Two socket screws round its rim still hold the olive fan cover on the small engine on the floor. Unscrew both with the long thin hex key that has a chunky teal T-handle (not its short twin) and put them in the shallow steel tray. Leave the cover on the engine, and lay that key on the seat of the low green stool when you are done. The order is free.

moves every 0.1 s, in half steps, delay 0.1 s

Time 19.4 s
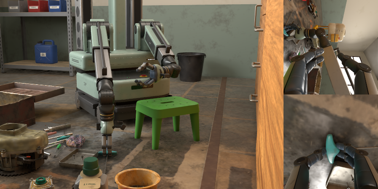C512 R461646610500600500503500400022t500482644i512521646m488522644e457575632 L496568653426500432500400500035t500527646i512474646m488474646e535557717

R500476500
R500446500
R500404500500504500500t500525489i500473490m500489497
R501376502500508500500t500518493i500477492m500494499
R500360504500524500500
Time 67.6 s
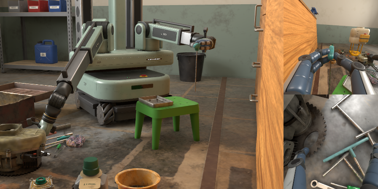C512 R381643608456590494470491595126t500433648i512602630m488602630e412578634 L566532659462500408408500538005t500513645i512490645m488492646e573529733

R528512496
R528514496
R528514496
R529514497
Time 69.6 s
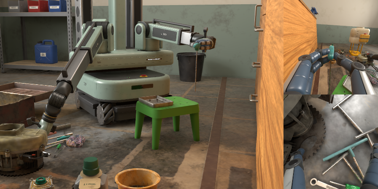C512 R381643608457590496467489594126t500422644i512602630m488602630e412577633 L566532658462500408408500538005t500513645i512490645m488492646e573529733

R500498500
R496498506500502500500 L500500500
R489496515500506500500
R484496519
R489496515
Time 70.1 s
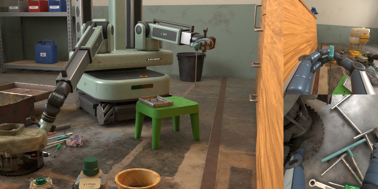C512 R380642609457590496469489594126t500422644i512602630m488602630e411577634 L566532658462500408408500538005t500513645i512490645m488492646e573529733

R495498508500502500500
hold
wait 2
Rt500493496
hold
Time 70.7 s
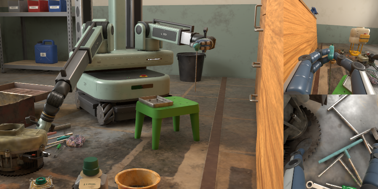C512 R379642611457590497470489595126t500422644i512602630m488602630e410577635 L566533658462500408408500538005t500513645i512490645m488492646e573529733

Rt500494497
hold
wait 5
R498506501
R498514501
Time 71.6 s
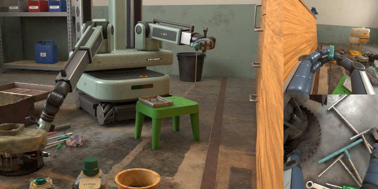C512 R379642611457590497470489595126t500415640i512602630m488602630e410577635 L566533658462500408408500538005t500513645i512490645m488492646e573529733

R498518501
R498516501
R498514501
R500512500
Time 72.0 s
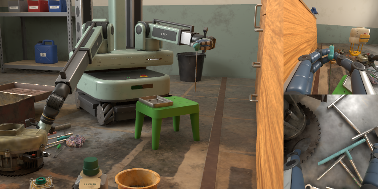C512 R379645611457590497470489595126t500414640i512602630m488602630e410579635 L566532658462500408408500538005t500513645i512490645m488492646e573529733

R501514502
R500514500
R500514500
hold
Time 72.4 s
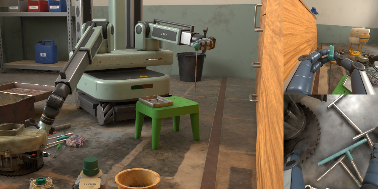C512 R379646611457590494469491595126t500414640i512602630m488602630e409580636 L566532659462500408408500538005t500513645i512490645m488492646e573529733

hold
hold
R507510497
R513510495
R519510493
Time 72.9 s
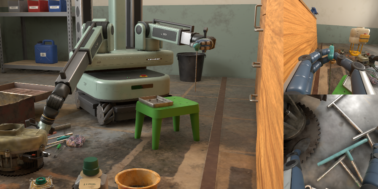C512 R379646611457590494470492595126t500414640i512602630m488602630e409580637 L566533659462500408408500538005t500513645i512490645m488492646e573529733

R523510493510500503500
R525512493
R525510493
R528512494510496503500
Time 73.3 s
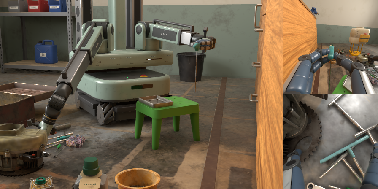C512 R381646610457590495472492596126t500416641i512602630m488602630e412580635 L566532659462500408408500538005t500513645i512490645m488492646e573529733

R528512494
R531512492511494502500
R533512492
R533514492
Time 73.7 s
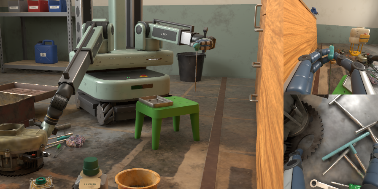C512 R383645609456590495474492596126t500419643i512602630m488602630e414580634 L566532659462500408408500538005t500513645i512490645m488492646e573529733

R536516493513490501500
R538516492
R538516494513488501500
hold
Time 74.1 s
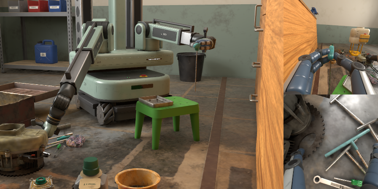C512 R386645608455589496475491597126t500422644i512602630m488602630e417580632 L566532659462500408408500538005t500513645i512490645m488492646e573529733

R527518498
hold
hold
R525518497513484499500
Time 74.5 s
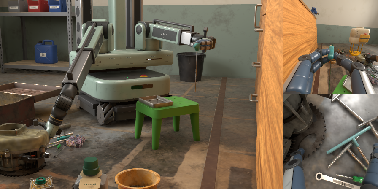C512 R387645607454589497476491597126t500422644i512602630m488602630e418580632 L566532659462500408408500538005t500513645i512490645m488492646e573529733

R529518493511480500500
R536518488511476502500
R541518484511472502500
R545518483511470502500
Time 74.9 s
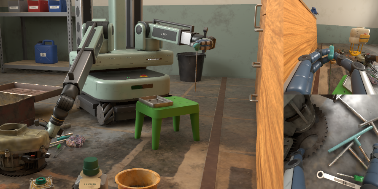C512 R389645606453588495473491596126t500422644i512602630m488602630e419580632 L566532659462500408408500538005t500513645i512490645m488492646e573529733

R547518482511470502500
R549520481512470504500
R550520481510468505500
R550520481510468505500
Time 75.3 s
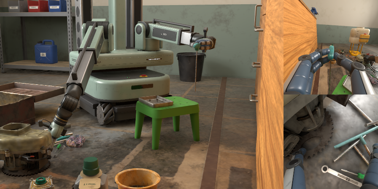C512 R393644603452587490464491593126t500427646i512602630m488602630e424580631 L566532659462500408408500538005t500513645i512490645m488492646e573529733

R550522481510468505500
R550522481512468504500
R550522481512468504500
R552522480512468504500
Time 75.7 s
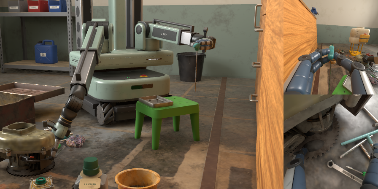C512 R398644599451586484456492589126t500430647i512602630m488602630e428581632 L566532659462500408408500538005t500513645i512490645m488492646e573529733

R552524480512468504500
R552524480512466504500
R548524480510468505500
R544524481510472505500
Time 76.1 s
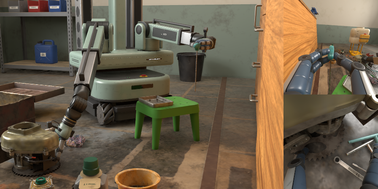C512 R402644596452585478447492584126t500433648i512602630m488602630e432581632 L566532659462500408408500538005t500513645i512490645m488492646e573529733

R541524484512474504500
R535526491
R530526495
hold
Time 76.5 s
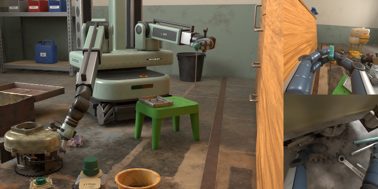C512 R404644594452584475443492582126t500438649i512602630m488602630e434581632 L566532659462500408408500538005t500513645i512490645m488492646e573529733

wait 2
R528526500
R532526499512486504500
R534526500
R532524500512486504500
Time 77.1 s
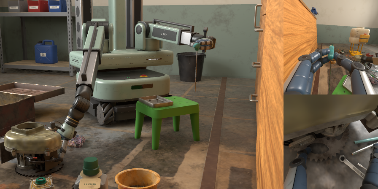C512 R405644593452584475442492581126t500438649i512602630m488602630e434581631 L566532659462500408408500538005t500513645i512490645m488492646e573529733

R532524500
R534524500513484501500
R534522500
R534522500512484504500
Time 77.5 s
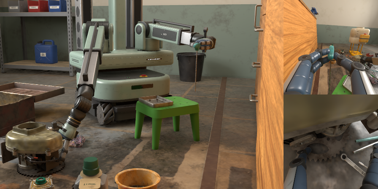C512 R407644593453584474441492581126t500437649i512602630m488602630e436582632 L566532659462500408408500538005t500513645i512490645m488492646e573529733

R529520502
R530520501
R530520501511486502500
R532520500
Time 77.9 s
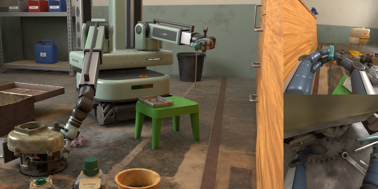C512 R408644593452584474441491580126t500435648i512602630m488602630e437582632 L566532659462500408408500538005t500513645i512490645m488492646e573529733

R530520501510486503500
R532520500
R532518500510486503500
R532518500
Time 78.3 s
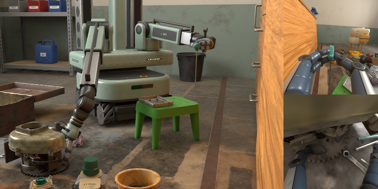C512 R410644593453584473440491579126t500434648i512602630m488602630e438582632 L566532659462500408408500538005t500513645i512490645m488492646e573529733

R530518501510484503500
R530516501
R530516501
hold
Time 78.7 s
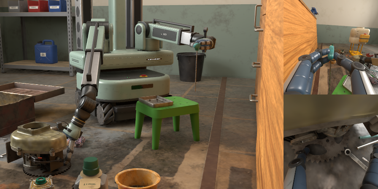C512 R412644593453584472439491578126t500434648i512602630m488602630e440582632 L566532659462500408408500538005t500513645i512490645m488492646e573529733

R528516500
R526516501510488503500
hold
R524516501
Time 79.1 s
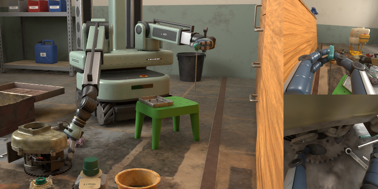C512 R412644593452583472438491578126t500434648i512602630m488602630e441582632 L566532659462500408408500538005t500513645i512490645m488492646e573529733

hold
hold
hold
hold
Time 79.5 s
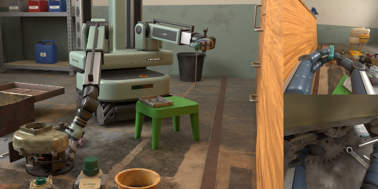C512 R414644593453584472438491578126t500431647i512602630m488602630e441582632 L566532659462500408408500538005t500513645i512490645m488492646e573529733

R518514502
R520514503
R523514504
R525514503
R526514505
R527516504
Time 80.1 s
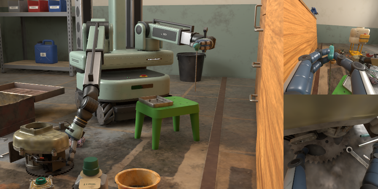C512 R414644593452584472438491578126t500431647i512602630m488602630e442582632 L566532659462500408408500538005t500513645i512490645m488492646e573529733

R527516504
R527516504
R530516506
R530516506
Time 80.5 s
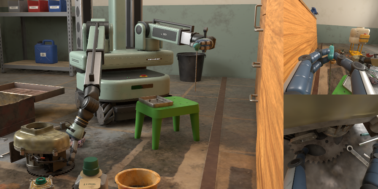C512 R415644593452583472438491578126t500431647i512602630m488602630e443582632 L566532659462500408408500538005t500513645i512490645m488492646e573529733

R530516506
R523514504510488503500
R526514505
hold
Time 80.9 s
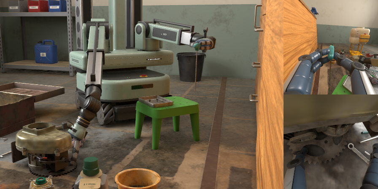C512 R417644593453584472438491578126t500429647i512602630m488602630e444582633 L566532659462500408408500538005t500513645i512490645m488492646e573529733

R526514505
hold
hold
hold
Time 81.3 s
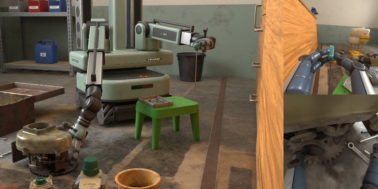C512 R417644593452583473438490578126t500429647i512602630m488602630e445582633 L566532659462500408408500538005t500513645i512490645m488492646e573529733

R524514506
R526514507
R529514508
R526514507
R527514509
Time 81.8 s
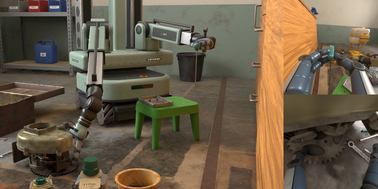C512 R418644594452583472438490578126t500429647i512602630m488602630e446582633 L566532659462500408408500538005t500513645i512490645m488492646e573529733

R527514509
R527514509510488503500
R527514509
R527514509
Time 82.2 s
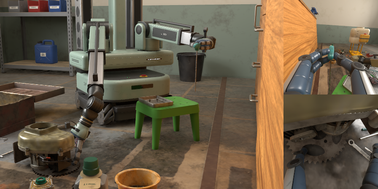C512 R420644595452583473438490578126t500428646i512602630m488602630e447582634 L566532659462500408408500538005t500513645i512490645m488492646e573529733

R527514509
R527514509
R529514508
R529514508
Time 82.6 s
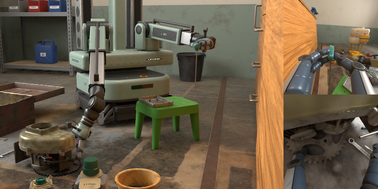C512 R421644595452583473439490578126t500428646i512602630m488602630e448582634 L566532659462500408408500538005t500513645i512490645m488492646e573529733

hold
R524514508
R517512506
hold
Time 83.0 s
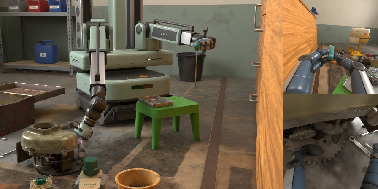C512 R422644596452584473438490578126t500426646i512602630m488602630e449582635 L566532659462500408408500538005t500513645i512490645m488492646e573529733

hold
R518512508510488503500
R521512511
R526510518512486504500
R530510523
R533510526512484504500
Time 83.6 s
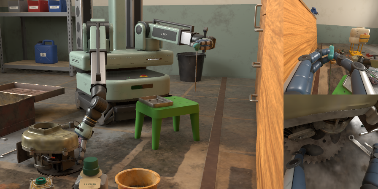C512 R423644597452584473438489577126t500425645i512602630m488602630e450582635 L566532659462500408408500538005t500513645i512490645m488492646e573529733

R532510528512484504500
R533510530512482504500
R531510531514482503500
R529510532
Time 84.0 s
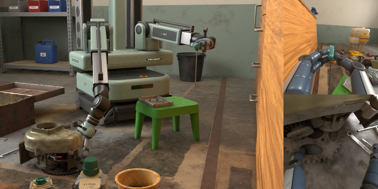C512 R426644600452583474436487576126t500423644i512602630m488602630e452581637 L566532659462500408408500538005t500513645i512490645m488492646e573529733

R530510533511484502500
R528508534512484504500
R526508535512484504500
R524508536512484504500
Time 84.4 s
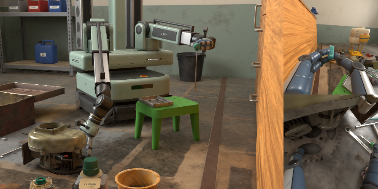C512 R428643604452584475435485574126t500421644i512602630m488602630e454581641 L566532659462500408408500538005t500513645i512490645m488492646e573529733

R524508536512484504500
R523508536512482504500
R522508534
R520508535512482504500
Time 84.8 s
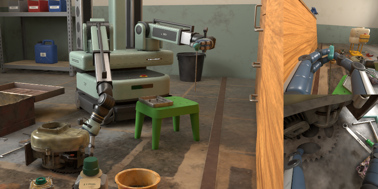C512 R430643608451584475433483573126t500419643i512602630m488602630e456580644 L566532659462500408408500538005t500513645i512490645m488492646e573529733

R520508535
R519508533512484504500
R516508526
R514508520
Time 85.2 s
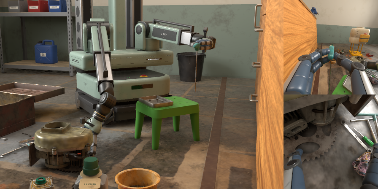C512 R431643612452584476431481570126t500418642i512602630m488602630e457580649 L566532659462500408408500538005t500513645i512490645m488492646e573529733

hold
hold
hold
R504508505
R497506499
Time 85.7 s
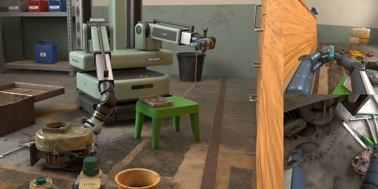C512 R432643613451584476431481570126t500417642i512602630m488602630e457580649 L566532659462500408408500538005t500513645i512490645m488492646e573529733

R494500496
R494490496
R497474497
R499458498 L500498500
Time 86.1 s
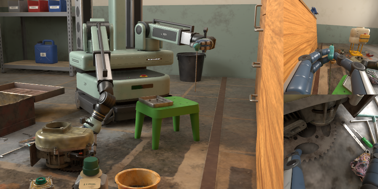C512 R431642612452584476429479568126t500416641i512602630m488602630e456579649 L566533659462500408408500538005t500513645i512490645m488492646e573529733

R499462498503496501500
hold
hold
hold
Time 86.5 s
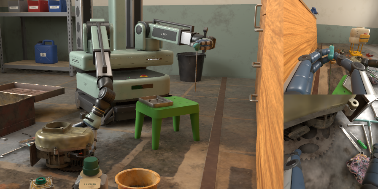C512 R431637612452584476428478566126t500415640i512602630m488602630e456574648 L566532658462500408408500538005t500513645i512490645m488492646e573529733

hold
R502482499499496498500t500512505i500473516m500473516
R503462501500492494500t500520506i500465518m500464518
R503430503497486486500t500516507i500471515m500471515
R504404505497482480500t500504501i500487504m500488504
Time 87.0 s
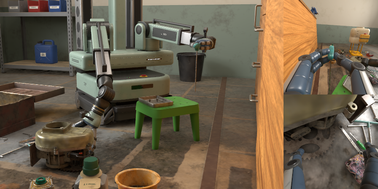C512 R431634612454585475426479564126t500429645i512576645m488575645e454569650 L566532658462500408408500538005t500513645i512490645m488492646e573529733

R504384505495478476500t500506499i500494500m500494500 L500498500
R503376501497474475500i500497499m500497499
R493378488500470477500i500496499m500497499
R483388472502464478500t500499500i500496500m500496500
